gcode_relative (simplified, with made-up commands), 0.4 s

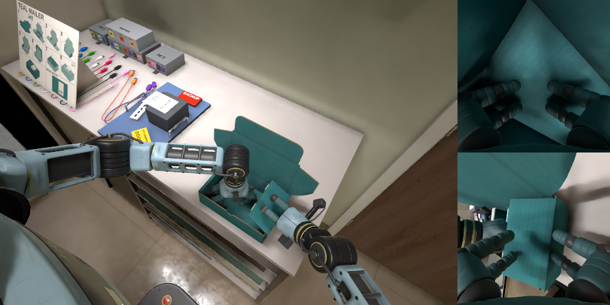R 491 -98 957, 35 68 -65, 18 -72 -66, 51, tips 19 -34 117, 19 33 117, -19 34 117, -19 -33 117. L 478 32 866, 0 0 -100, 69 -72 0, 32, tips 18 24 109, 19 -24 109, -19 -24 109, -19 25 109. Base. Camera 177 -160 1591, 49 36 -80, 62 -78 3

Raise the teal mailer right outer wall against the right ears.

T1 G91 G1 X1.4 Y5.8 Z-17.8 A-9.0 B0.9 C-3.8 S50.8
T2 G91 G1 X0.0 Y0.0 Z0.0 A0.0 B0.0 C0.0 S34.0
T2 M100 (index) 0.0 1.2 -0.1
T2 M100 (ring) 0.0 -1.0 0.1
